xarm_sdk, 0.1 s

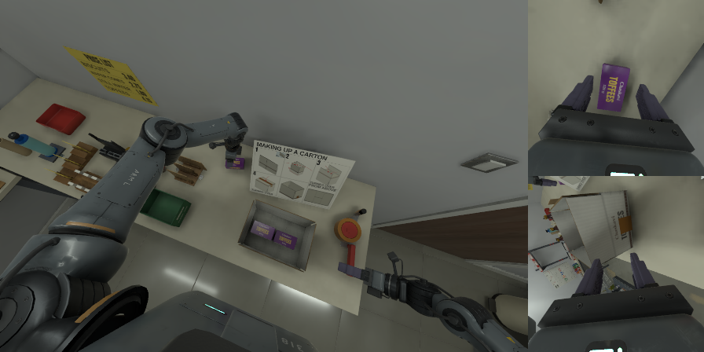R 236 -280 195, 0 76 -65, -1 -65 -76, 50. L 550 328 75, -6 21 -97, 96 28 0, 77. Base. Camera 213 19 900, 34 12 -93, 34 -94 0
right.set_servo_cartesian([236.0, -279.8, 194.9, -130.7, 0.2, -0.3])
right.set_gripper_position(452)
left.set_servo_cartesian([549.5, 327.6, 74.9, 179.9, -12.8, 106.6])
left.set_gripper_position(697)
base.move(0.0, 0.0, 0.0)

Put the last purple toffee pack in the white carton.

right.set_servo_cartesian([235.9, -279.9, 194.8, -130.8, 0.2, -0.3])
left.set_servo_cartesian([545.9, 327.6, 43.7, 180.0, -12.9, 106.5])
left.set_gripper_position(652)
base.move(0.1, 0.0, 0.0)
